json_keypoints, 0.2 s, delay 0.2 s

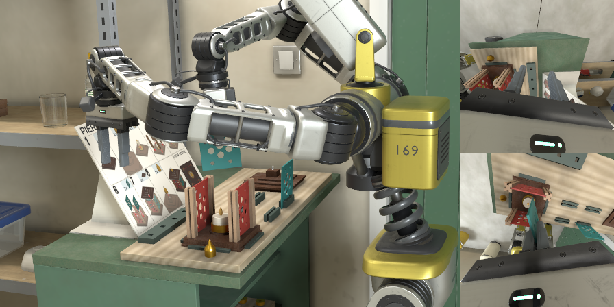R 353 67 1090, -5 -3 -100, 47 -88 0, 3. L 520 235 1075, 0 0 -100, 98 -22 0, 45. Base. Camera -365 1546 1440, 41 -88 -23, -91 -42 -4
{"right": {"points": [359.1, 71.2, 1209.3, 347.3, 77.5, 1089.5, 358.0, 57.4, 1089.6]}, "left": {"points": [520.0, 234.3, 1194.6, 551.9, 227.5, 1074.7, 488.9, 241.6, 1074.5]}, "base": [0.0, 0.0, 0.000]}

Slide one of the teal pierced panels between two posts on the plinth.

{"right": {"points": [354.1, 143.1, 1201.2, 343.7, 151.9, 1081.6, 345.6, 132.0, 1081.6]}, "left": {"points": [520.1, 234.4, 1194.3, 552.0, 227.5, 1074.5, 489.0, 241.6, 1074.2]}, "base": [-0.1, 0.0, 0.000]}
